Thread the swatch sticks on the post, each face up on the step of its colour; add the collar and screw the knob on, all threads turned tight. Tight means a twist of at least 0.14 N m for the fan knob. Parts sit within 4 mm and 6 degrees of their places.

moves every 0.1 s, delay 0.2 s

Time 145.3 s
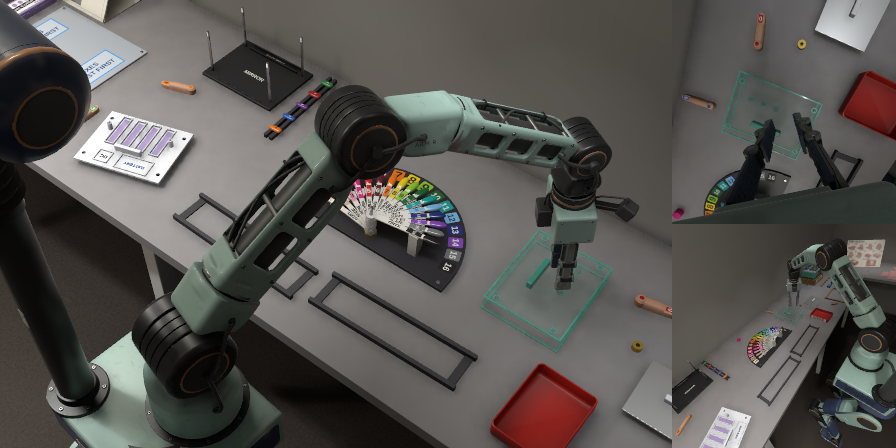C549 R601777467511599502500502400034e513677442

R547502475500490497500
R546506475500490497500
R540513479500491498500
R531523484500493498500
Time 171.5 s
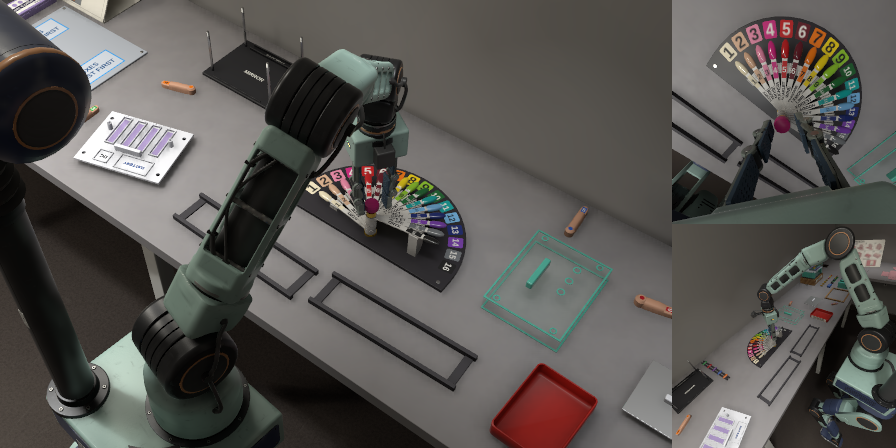C549 R523781511501600500591499541039e500666440

R499500500500448500500
R499500500500449500500e517508492
R499500501500448500500
R500500500499447500500
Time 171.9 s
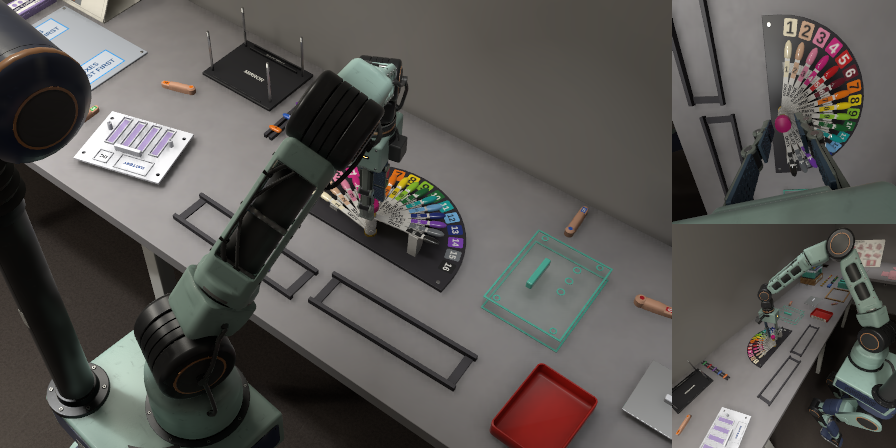C549 R523781511501600500534499594039e506668437

R500501500499448501500
R500501500500447501500
R500500500500448501500
R499500500500448500500
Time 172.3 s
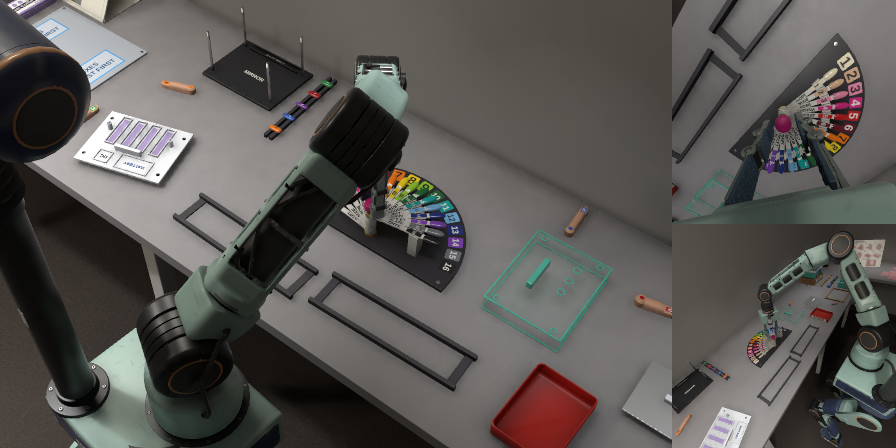C549 R523781511501600500456501590039e514673434

R499501500500449500500
R499501499500451500500
R500500500500470501500
R500500501500489501500
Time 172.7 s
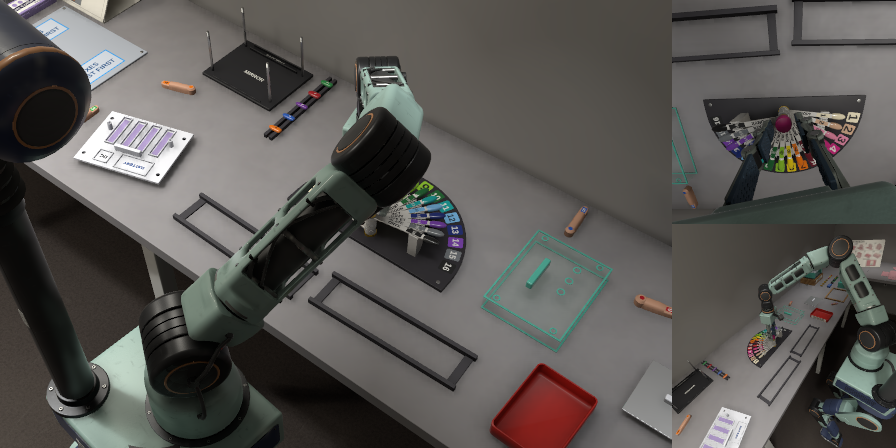C549 R523781511501600500403501524039e521679430

hold
R499500500500500500475
hold
hold
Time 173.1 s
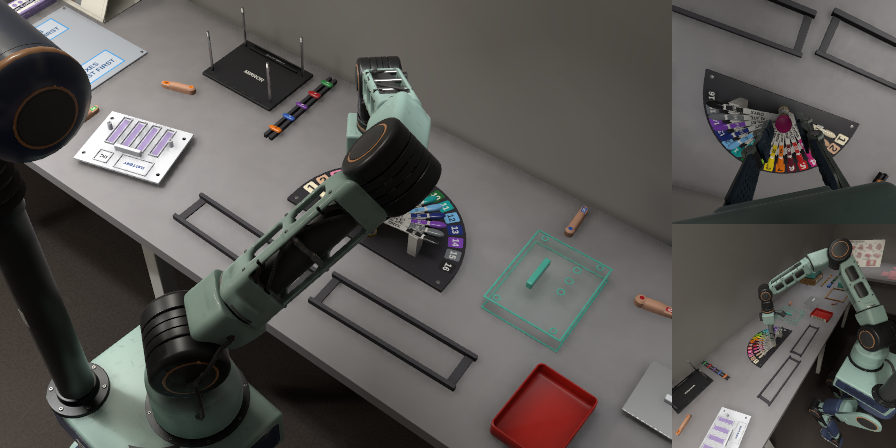C549 R523781511501600500400501505039e523680430

hold
hold
hold
R500500500500504500500
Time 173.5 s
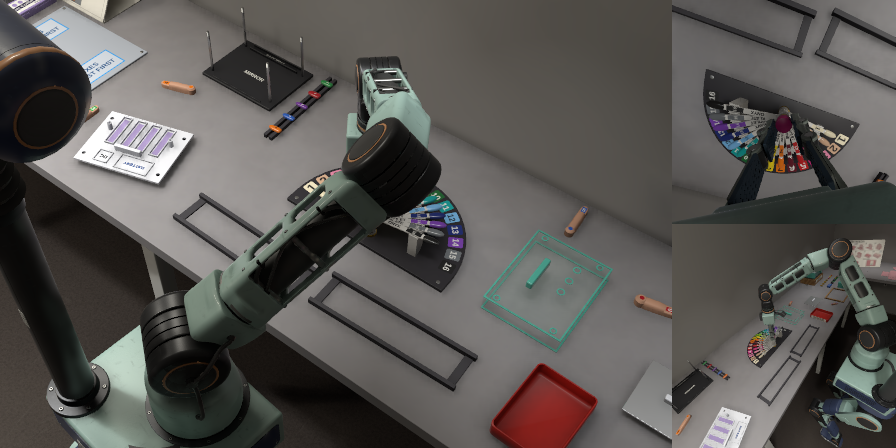C549 R523781511501600500400501506027e522680430

R500500500500523500500
R500500500500542499500e489490504
R499500500500550499500
R499500500500553499500
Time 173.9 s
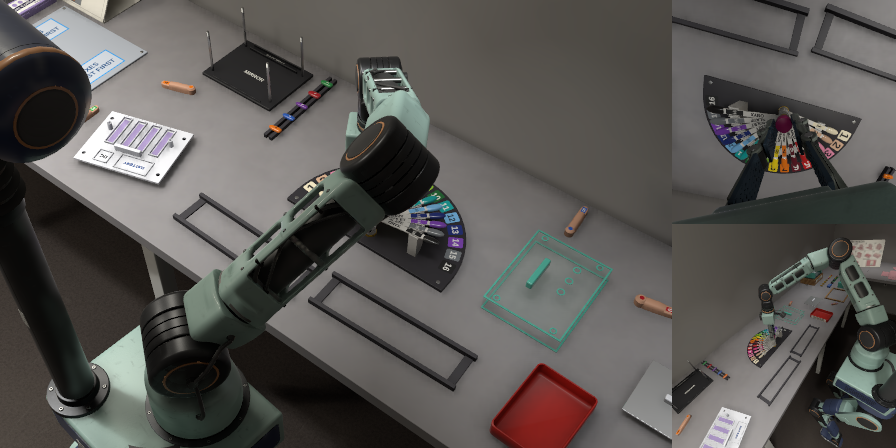C549 R523781511500600500402500520027e521679430

R499500500500552499500
R499500500500552500500
R499500500500552500500
R499500500500553500500
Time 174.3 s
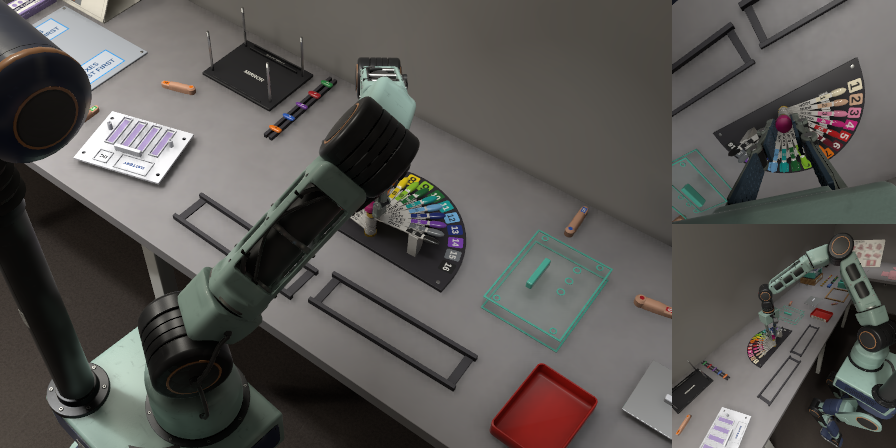C549 R523782511501600501444500583027e515673433

R499500501500553500500
R499500501500553500500
R499500501500553499500e487494507
R499500501500552499500
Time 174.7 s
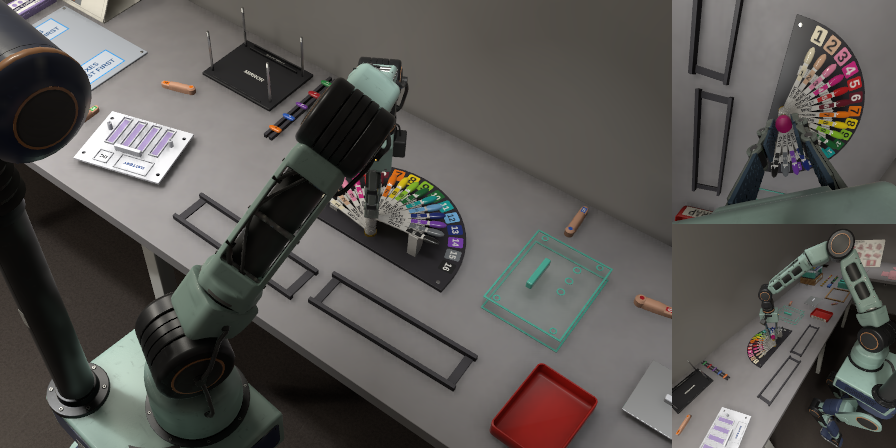C549 R523782511501600500530500595027e506668437

R499500501500552500500
R500500501501553500500
R500500502501553499500
R500500502501553499500
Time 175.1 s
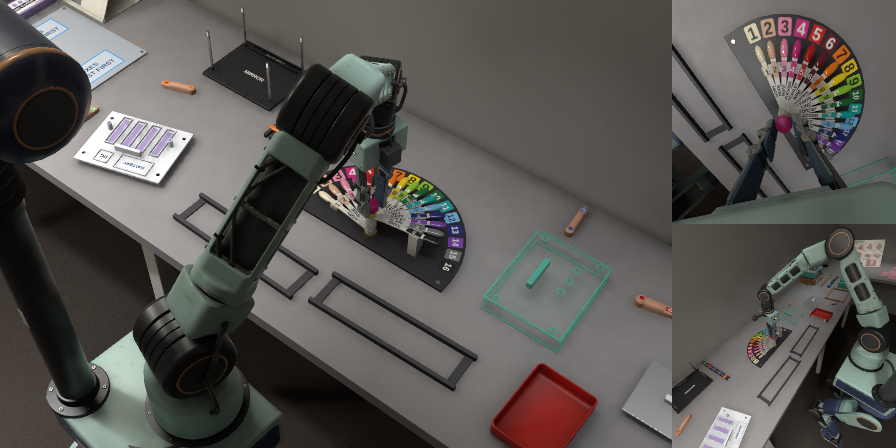C549 R523782511501600500584500554027e502667439

R500500502501552499500
R500500502501552499500
R501500502501551499500
R501500502501553499500
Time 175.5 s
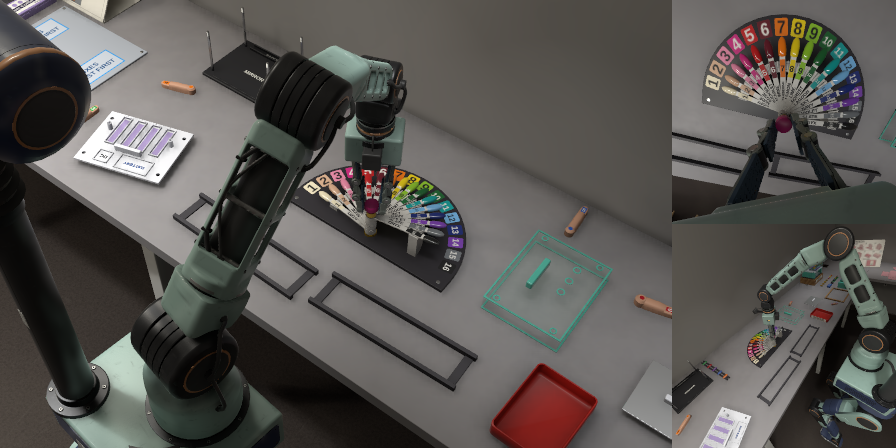C549 R522782511500600500597500477027e496665443

R501500502500553499500
R501500502500552499500
R501500501501552499500
R501500501501552499500
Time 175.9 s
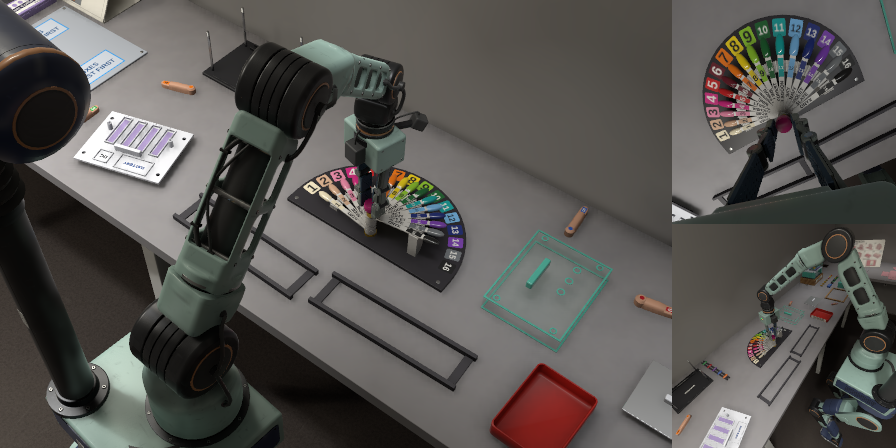C549 R522782511500600500543500410027e489664447

R501500501500552499500e491499505
R501500501501553499500
R501500501501552499500
R501500501501552499500
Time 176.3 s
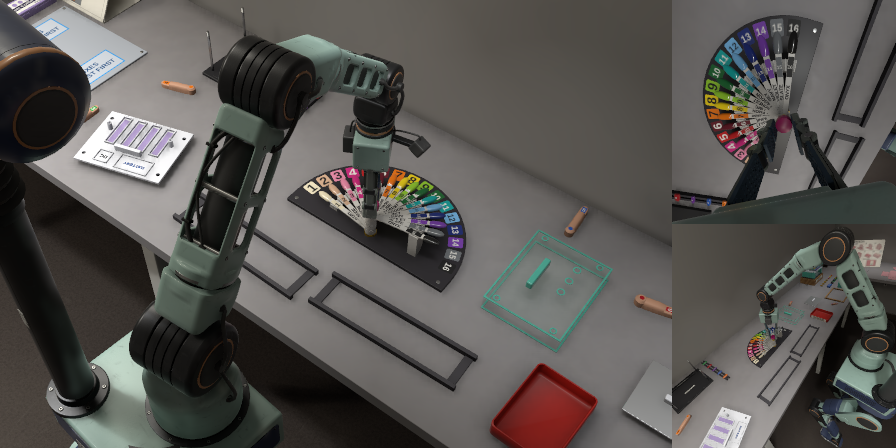C549 R522782511500600500466500406027e485663449

R501500500501552499500
R501500500501552499500
R501500500501552499500
R501499500501548498500
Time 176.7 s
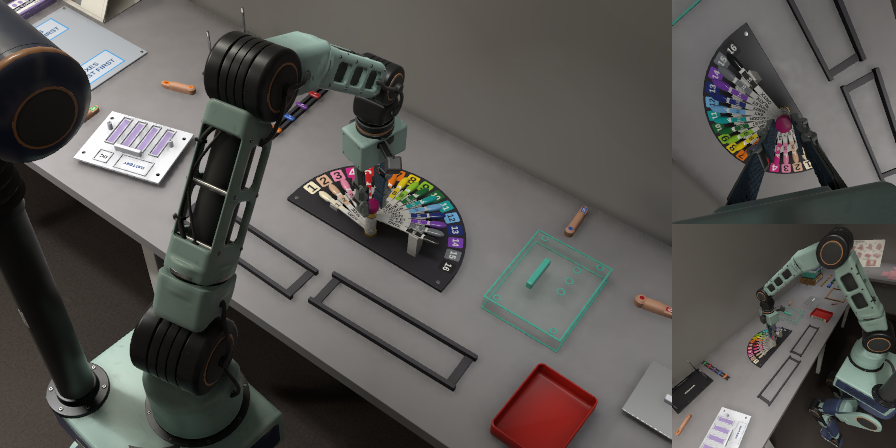C549 R522783511500600500414500450027e481663452

R501499500500530498500
R500499500500511499500
hold
hold
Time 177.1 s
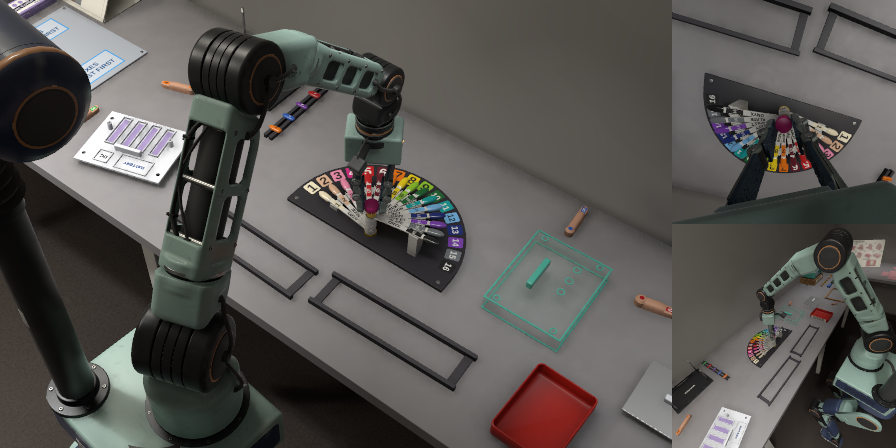C549 R522783511500600500401500514027e476664455

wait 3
R500498500
hold
hold
R500498500500500499512
hold
hold
